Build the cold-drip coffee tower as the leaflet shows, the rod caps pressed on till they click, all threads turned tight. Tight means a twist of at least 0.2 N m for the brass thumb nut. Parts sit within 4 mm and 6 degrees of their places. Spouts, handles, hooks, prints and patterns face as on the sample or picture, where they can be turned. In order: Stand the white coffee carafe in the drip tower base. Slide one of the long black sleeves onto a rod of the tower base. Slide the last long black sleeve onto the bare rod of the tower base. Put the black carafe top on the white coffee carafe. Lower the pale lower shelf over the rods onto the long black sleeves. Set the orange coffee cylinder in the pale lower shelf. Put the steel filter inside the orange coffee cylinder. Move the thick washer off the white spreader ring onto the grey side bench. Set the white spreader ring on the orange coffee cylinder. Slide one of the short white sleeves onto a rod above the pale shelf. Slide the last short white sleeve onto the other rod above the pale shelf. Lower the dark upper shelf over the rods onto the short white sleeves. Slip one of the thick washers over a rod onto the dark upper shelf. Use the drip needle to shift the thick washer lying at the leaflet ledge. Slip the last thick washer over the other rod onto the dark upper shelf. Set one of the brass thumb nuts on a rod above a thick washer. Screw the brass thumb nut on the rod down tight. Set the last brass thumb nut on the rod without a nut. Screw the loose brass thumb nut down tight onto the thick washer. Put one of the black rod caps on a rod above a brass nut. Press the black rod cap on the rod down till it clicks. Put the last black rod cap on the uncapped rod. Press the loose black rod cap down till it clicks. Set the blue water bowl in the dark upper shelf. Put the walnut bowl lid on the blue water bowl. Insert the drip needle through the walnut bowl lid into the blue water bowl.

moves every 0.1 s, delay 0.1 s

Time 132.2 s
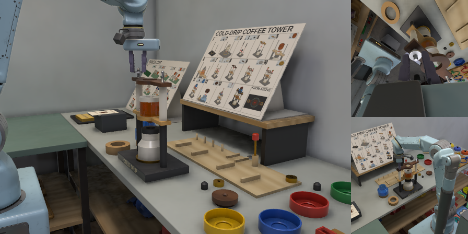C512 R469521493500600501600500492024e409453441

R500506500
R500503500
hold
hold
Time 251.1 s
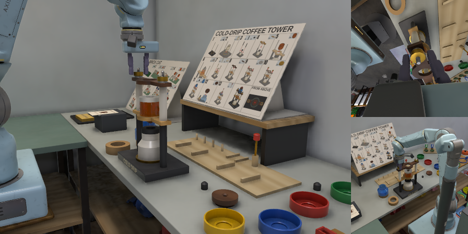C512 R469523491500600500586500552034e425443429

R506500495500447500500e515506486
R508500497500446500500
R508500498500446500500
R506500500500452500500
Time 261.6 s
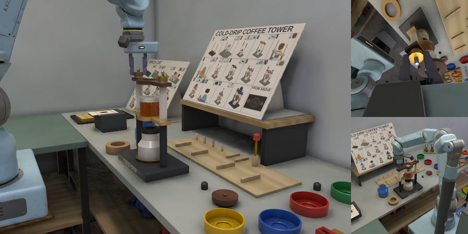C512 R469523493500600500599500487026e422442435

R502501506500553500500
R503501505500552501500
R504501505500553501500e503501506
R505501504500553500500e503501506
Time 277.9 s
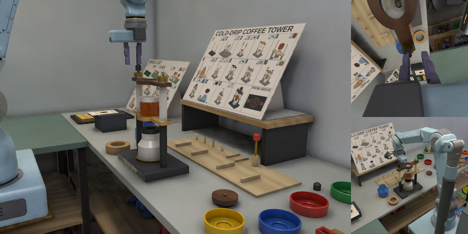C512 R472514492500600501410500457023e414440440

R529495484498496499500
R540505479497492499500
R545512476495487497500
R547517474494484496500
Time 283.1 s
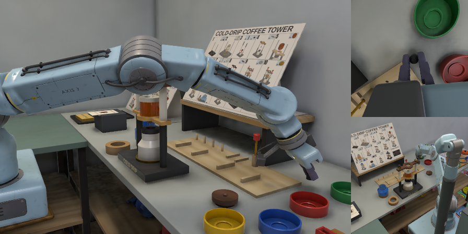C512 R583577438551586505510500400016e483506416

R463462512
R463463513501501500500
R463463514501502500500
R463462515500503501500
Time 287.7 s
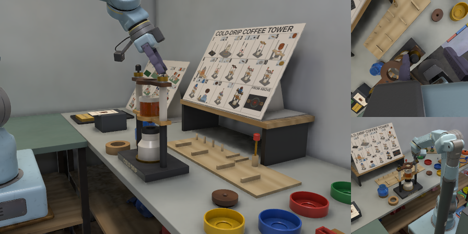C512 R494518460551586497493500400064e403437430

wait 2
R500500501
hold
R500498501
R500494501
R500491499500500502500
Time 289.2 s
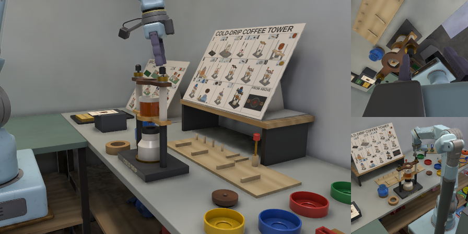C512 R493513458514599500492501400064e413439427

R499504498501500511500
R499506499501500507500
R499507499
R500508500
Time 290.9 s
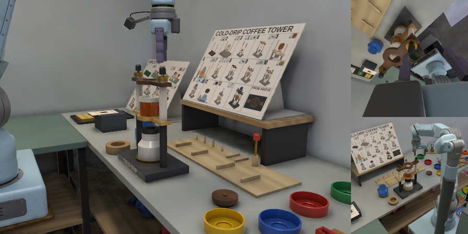C512 R494509462500600501492501400064e424442427

R508500552e528512515
R505508553e527514518
R501515552e525514522
R497520551e522514524
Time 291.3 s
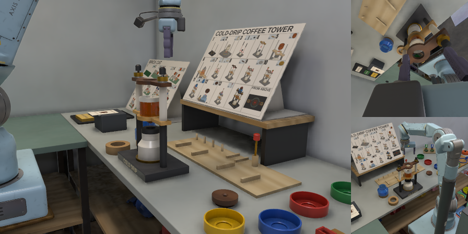C512 R497510482500600501492501400064e433447432

R494524550e520514525
R492528547e517514525
R489531544e515514525
R486534541e513515524
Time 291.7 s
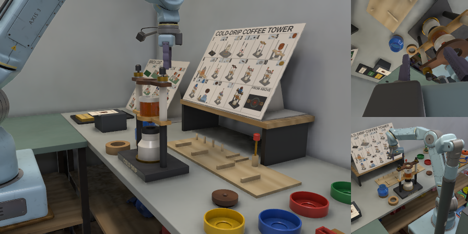C512 R494521505500600501492501400064e443454446

R484536539e512516525
R483537536e511516525
R482538534e510516525
R480541531e509516525
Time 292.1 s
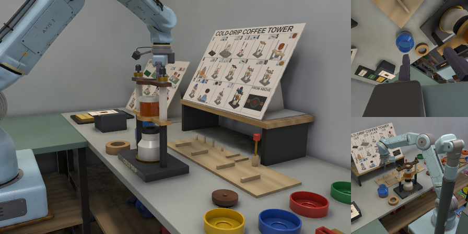C512 R488535520500600500492500400064e447460454

R478542529e507517525
R480538524e506516523
R482535520e505515521
R488525513e503511515
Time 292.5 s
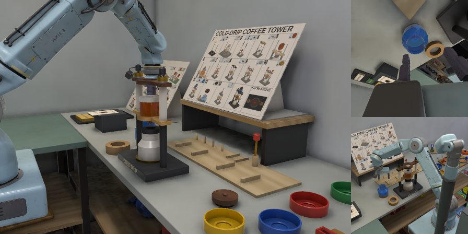C512 R478554534500600500492500400064e451468467

R492517508e502508509
R496508503
hold
hold
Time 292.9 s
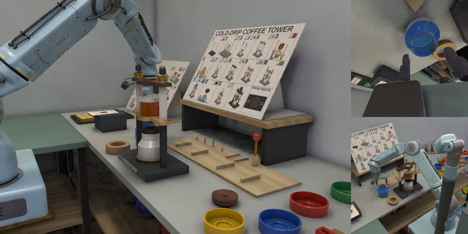C512 R475561537500600501492501400064e451470469

hold
R500506500
R500513500499499500500
R500518500
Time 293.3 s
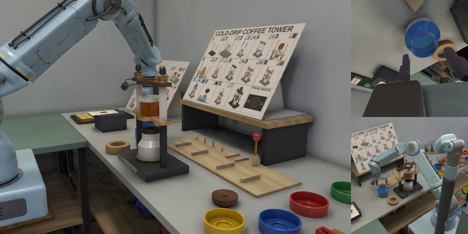C512 R475562537500600500492500400064e452471469

R500519500
R500515498
R500509497
R500504497
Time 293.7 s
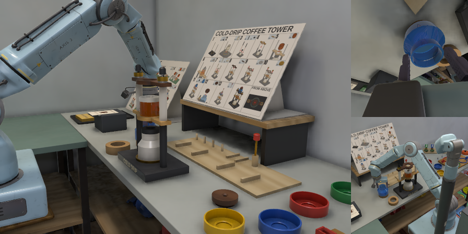C512 R475570536500600500493500400064e454474472

hold
hold
hold
R500500500500500500487
hold
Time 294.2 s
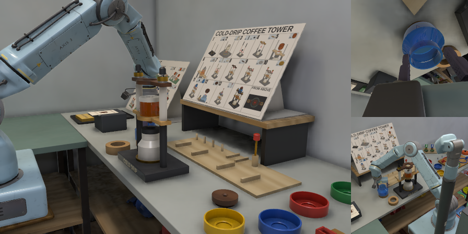C512 R475570536500600500493500400062e454474471

hold
hold
hold
hold
R500497500500500500490
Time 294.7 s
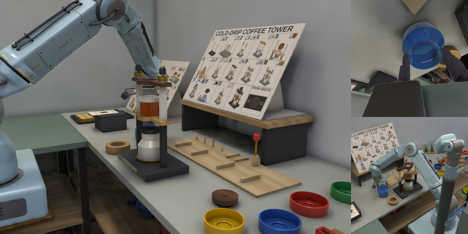C512 R475570536500600500493500400057e454474471

R500491500
R500481500
R502470499
R506460495e493484486
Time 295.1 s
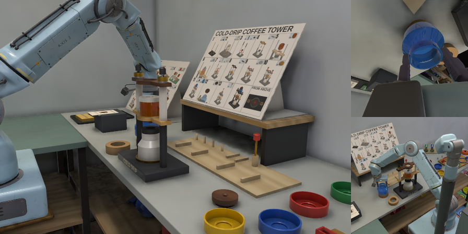C512 R476562536500600500493500400057e451471469

R512455490
R516454486
R517454484
R517456482
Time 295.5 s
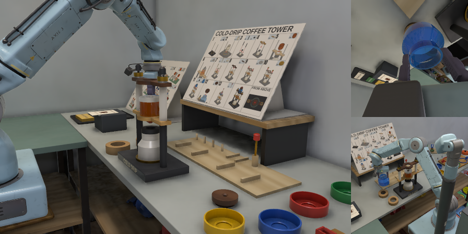C512 R482542530500600500493500400057e448463462

R517457479
R516457476
R515458475e492488480
R513458472e492487479
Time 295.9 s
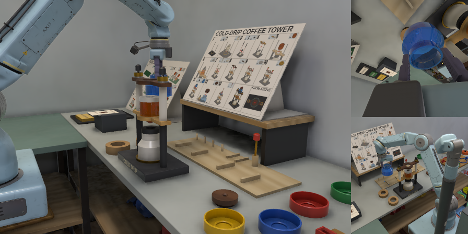C512 R488526521500600500493500400057e445458456

R511459469e489486479
R507461466e485485479
R503464463
R497470460
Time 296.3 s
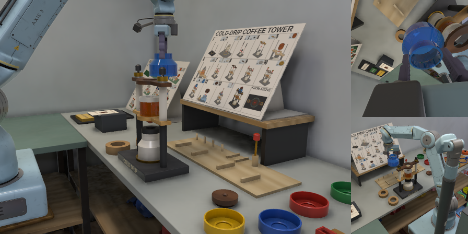C512 R492507505500600500493500400057e438450444

R490476457
R485485458
R482495462
R484504472
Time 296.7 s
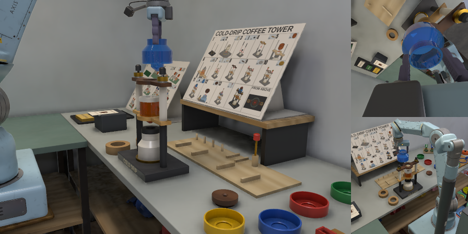C512 R487500490500600501493501400057e428444437

R489507481
R495506491
R499503497500500500500
hold
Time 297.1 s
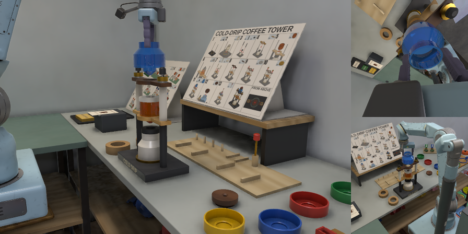C512 R483503483500600500493500400057e419441433

hold
hold
R500503501
R500507501499500500500
R500508500
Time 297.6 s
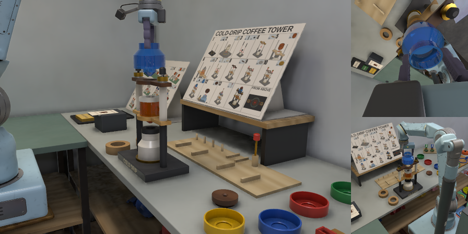C512 R483504483500600500493500400057e419441433

R500508500
R500509500
R500511500
R500511500
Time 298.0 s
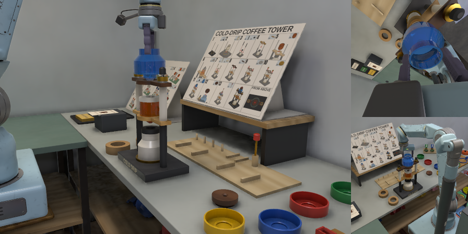C512 R483509483500600500493500400057e421441433

R500508500
R500506500
R500503500
R500501500
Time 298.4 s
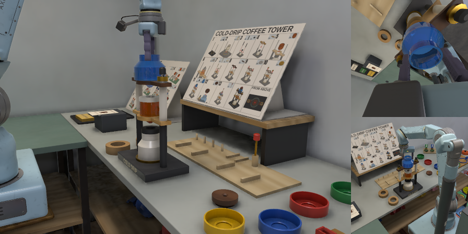C512 R483511483500600500493500400057e421441433

hold
hold
R500501500500500500510
R500501500500500500509
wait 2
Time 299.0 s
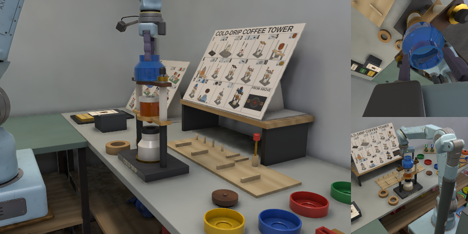C512 R483512483500600500493500400066e422441433

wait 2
R500499501
hold
R500496501
R500491501
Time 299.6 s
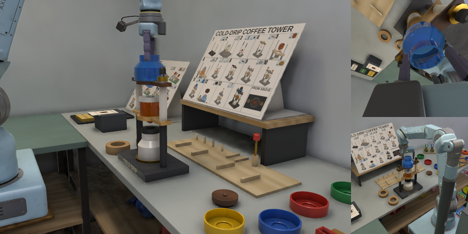C512 R483511483500600500493500400066e422441433

R502484499
R505480495
R512483485500499500500
R521492473500497500500e508503489
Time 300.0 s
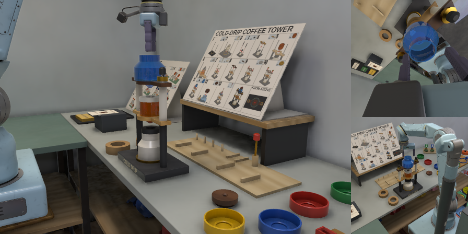C512 R485503480500600500494500400066e421441433

R529504464500496500500
R532515459500495500500
R530524462500494500500
R528531463500494500500
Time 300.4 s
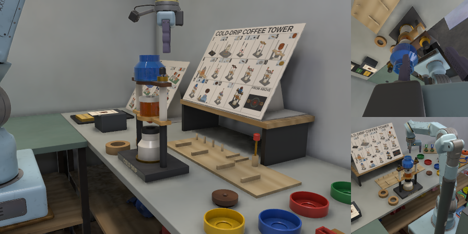C512 R498509464500600500501500400066e428444426

R526536466500495500500
R523538469500495500500
R521541472500494500500
R521544472500494500500e526517482
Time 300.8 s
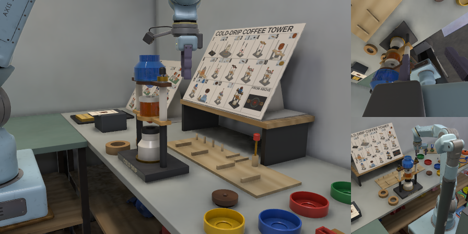C512 R509526450500600500510500400066e438449420

R519545475500494499500
R518545477500495499500
R517546478500495500500
R516548479500494500500
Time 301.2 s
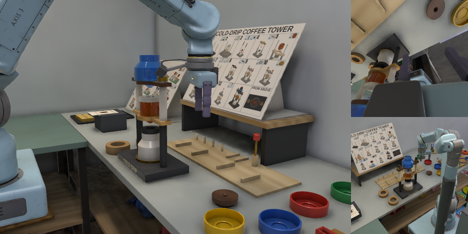C512 R517546440500600500518500402066e450458414

R515549480500494499500
R514549481500495499500e525528485
R514547481500496500500
R513543482
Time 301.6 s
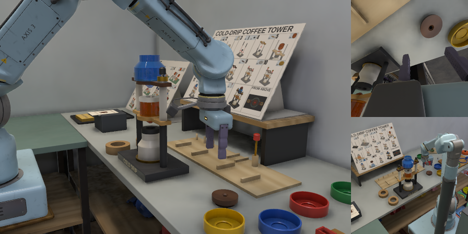C512 R524567431500600500526501403066e461470407

R511534487500499499500
R508524491
R504512494
R501504498
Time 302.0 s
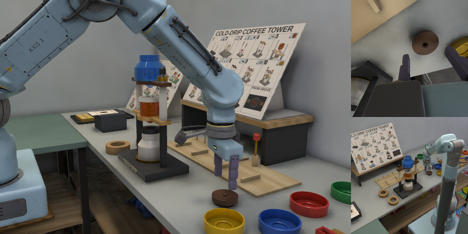C512 R527578426500600501527500404066e466478405

hold
hold
R500506500
R500512499
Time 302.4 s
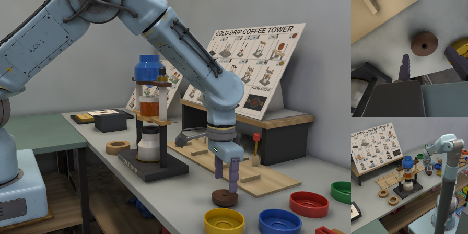C512 R527579426501600500527500404066e466478405

R500517499
R500518499
R500515498
R500509497
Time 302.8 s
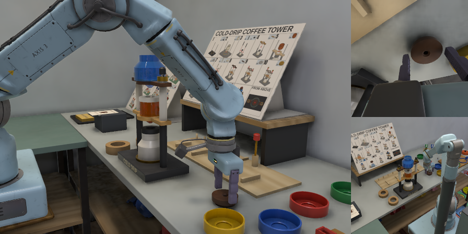C512 R527586426500600500527500404066e469481405

R500503498
hold
hold
hold
R501500500499500501487
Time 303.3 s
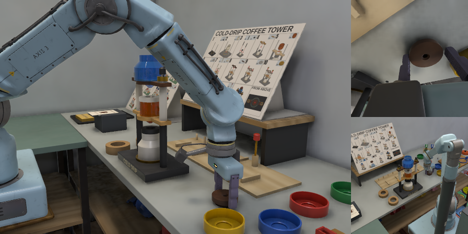C512 R527587425501600500527500404066e470483405

hold
R500501500500500500500
hold
hold
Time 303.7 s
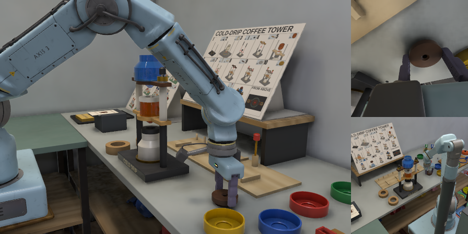C512 R528587425500600500527500404059e470483405

R499500500500500500493
R499497500
R500490500
R499478502
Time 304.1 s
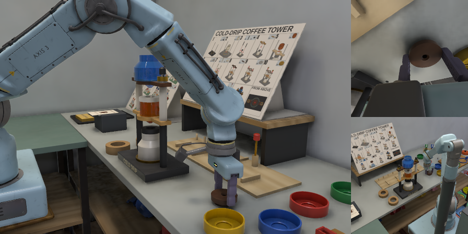C512 R527586425500600500527500404058e469482405

R497465507e486480500
R494456512
R492451515
R489449519
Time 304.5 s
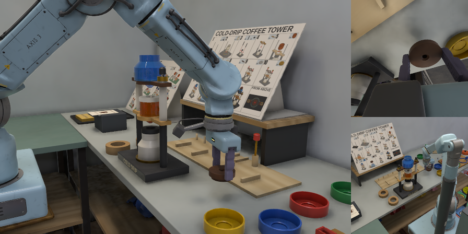C512 R525568430501600500527500404058e461471407

R488449521
R487450521
R486451522
R485452523e477479510
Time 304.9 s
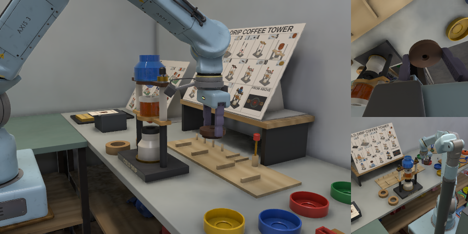C512 R519546439501600500527500404058e451459413

R484452525
R484454524
R482454527
R480456528
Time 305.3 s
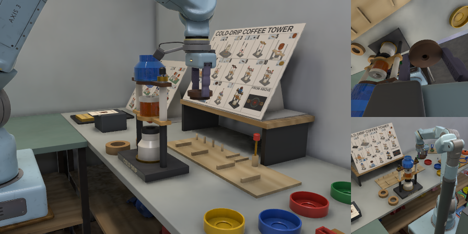C512 R513528449500600500527500404058e443453417

R479459528
R477461530
R473463533
R470469534
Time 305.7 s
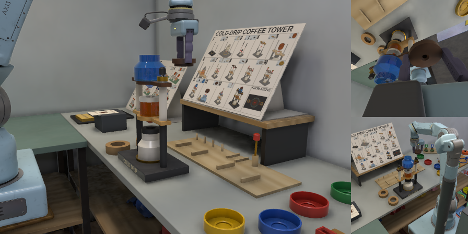C512 R503510461500600500527500404058e432446424

R467476536
R465485535e481492509
R464496532
R470503524
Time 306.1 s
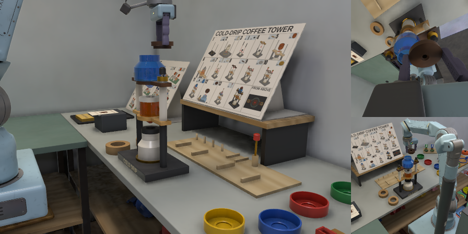C512 R486501478500600500527500404058e421441430

R479505517
R489504508
hold
hold
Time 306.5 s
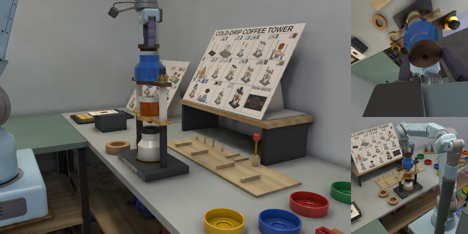C512 R480503483500600500527500404058e418440431

R501500500
hold
R501501500
R501504500
R501507500
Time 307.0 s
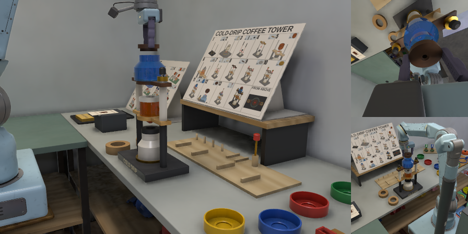C512 R480503483500600500527500404058e418440431

R501507500
R501506500
R500506500
R500505500
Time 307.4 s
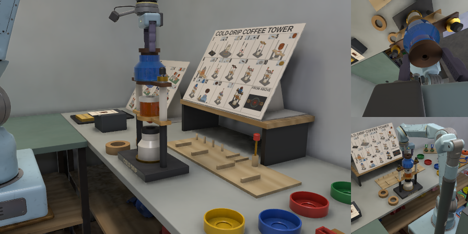C512 R481506483500600500527500404058e419440431

R500503500
R500502500
hold
hold
